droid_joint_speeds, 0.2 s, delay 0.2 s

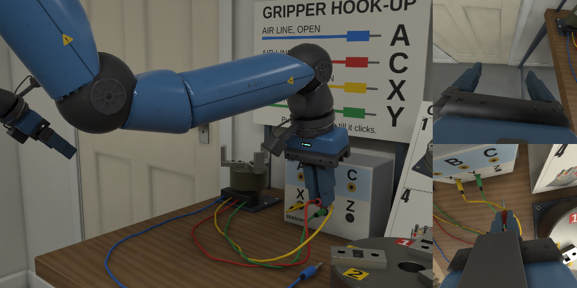R joints 22 25 75 5 -86 -18, 611 -411 964, 27 -2 -96, -8 -100 0, 12. L joints 3 -13 115 8 -55 163, 518 211 987, 73 -8 -68, -18 -98 -8, 94. Torso joints 806. Base. Camera -97 -754 1209, 76 62 -20, 63 -78 -1

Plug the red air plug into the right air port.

[-0.01, 0.06, -0.08, -0.03, -0.11, 0.01, 1.00, 0.00, -0.02, 0.02, 0.01, 0.00, -0.01, 0.00, 0.000, 0.000, 0.000, 0.00]
